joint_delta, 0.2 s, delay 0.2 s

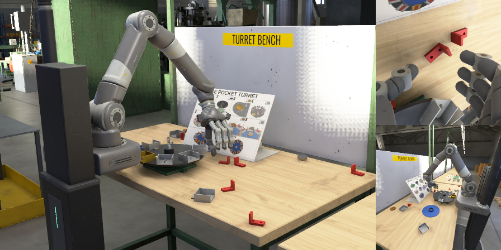R joints -14 29 -16 113 -45 63 103, 508 -135 924, -17 -50 -85, -14 -84 52, 67, tips 0 -46 176, 30 43 178, 0 44 178, -30 44 178. Torso joints 726. Base. Camera -743 -1428 1450, 63 74 -23, 76 -65 -3

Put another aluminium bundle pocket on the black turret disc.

R353564490444445679623499t500500500i500500500m500500500r500500500 B500500500
